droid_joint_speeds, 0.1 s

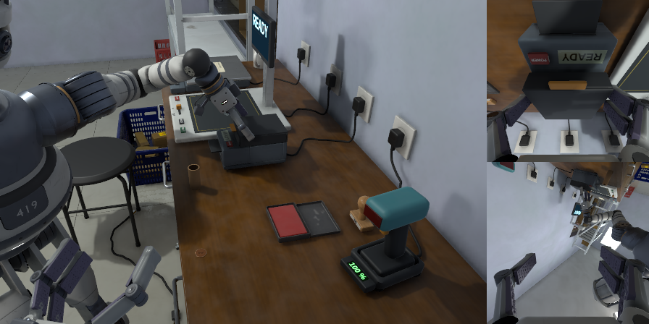R joints 87 39 125 73 -14 -78 -98, 451 -75 275, -27 94 20, -93 -20 -32, 104. L joints 140 127 82 135 63 93 -132, 241 546 100, 38 38 -84, -71 71 0, 116. Torso joints 393. Camera 742 -250 601, -45 70 -55, 84 54 -1

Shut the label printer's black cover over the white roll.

[0.01, 0.00, 0.00, 0.00, 0.00, 0.01, 0.00, 0.13, -0.01, 0.03, -0.03, 0.02, -0.02, -0.03, 0.00, 0.12, -0.001]
